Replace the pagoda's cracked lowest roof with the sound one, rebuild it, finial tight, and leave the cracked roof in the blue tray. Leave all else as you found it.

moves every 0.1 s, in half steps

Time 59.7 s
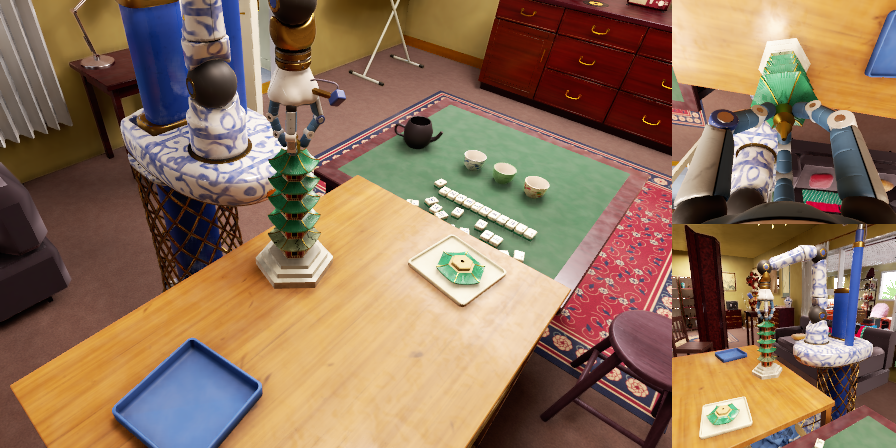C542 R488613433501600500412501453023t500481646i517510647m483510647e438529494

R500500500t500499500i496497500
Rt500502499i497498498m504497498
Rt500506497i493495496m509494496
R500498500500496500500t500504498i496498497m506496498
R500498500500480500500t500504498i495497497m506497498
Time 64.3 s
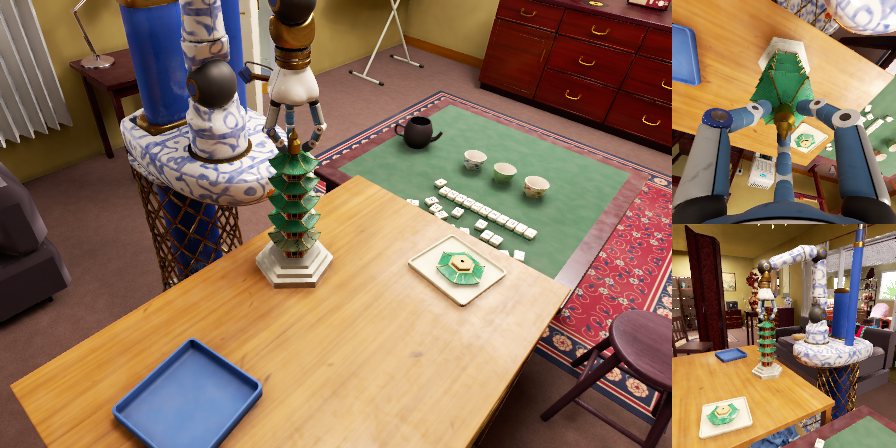C542 R488613433501600499580500560034t500475646i522512647m479512647e437529494

R500500500502608501500
R500500500500608500500
R500498500500608500500
R500500500500610500500
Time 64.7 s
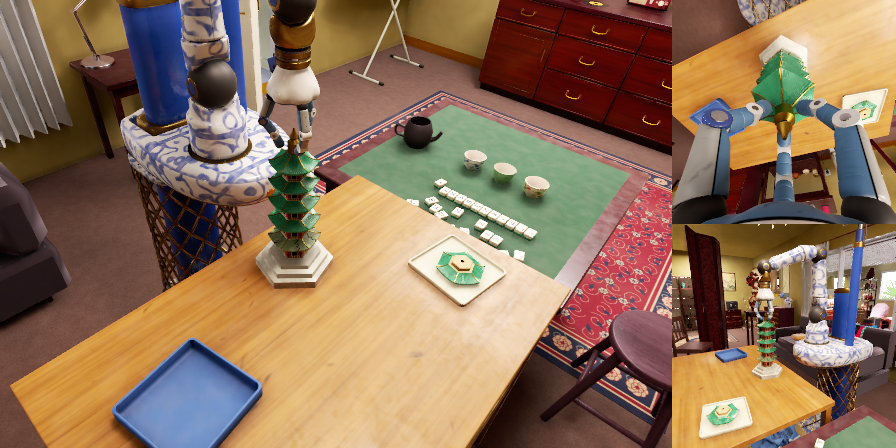C542 R488613433500600500599500486034t500475646i522512647m479512647e437529494

R500500500500608500500
R500500500500608500500
R500500500501608498500
R500500500500608500500
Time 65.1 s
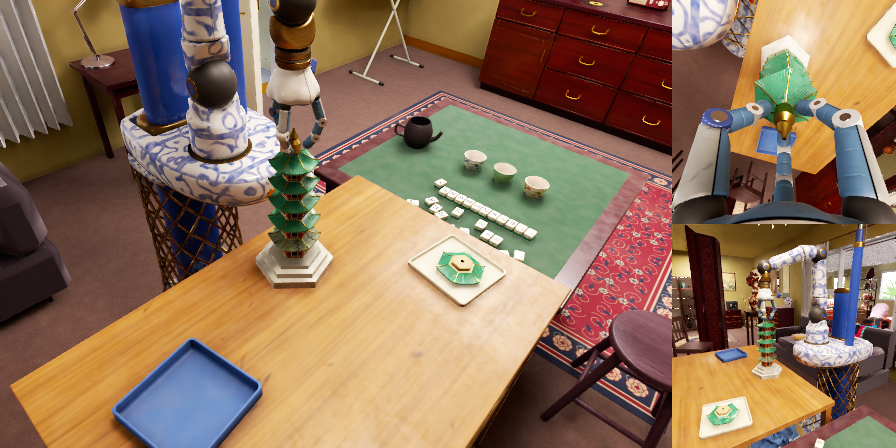C542 R488613433501600500560499420034t500475646i522512647m479512647e438529494

R500500500500608500500
R500498500500608500500
R500498500500608500500
R500500500500608500500
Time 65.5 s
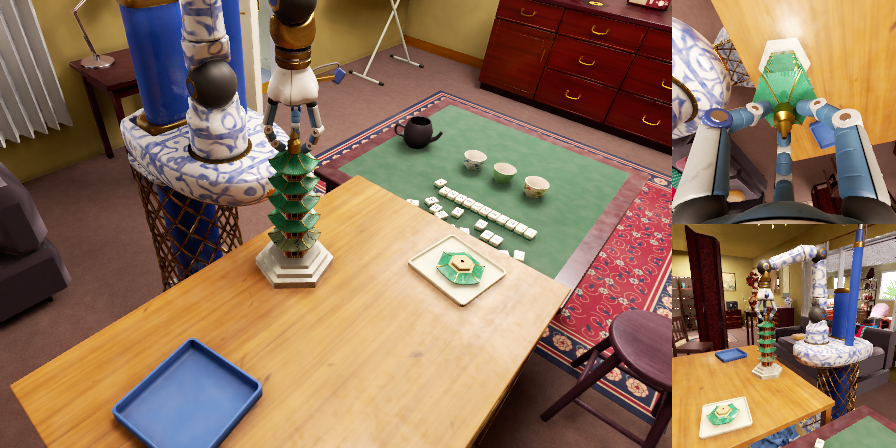C542 R488613433500600500487500401034t500475646i522512647m479512647e438529494

R500500500500608500500
R500500500500608500500
R500500500500604500500t500503500i497498500m503498500
R500500500500582500500t500505500i495497500m504497500
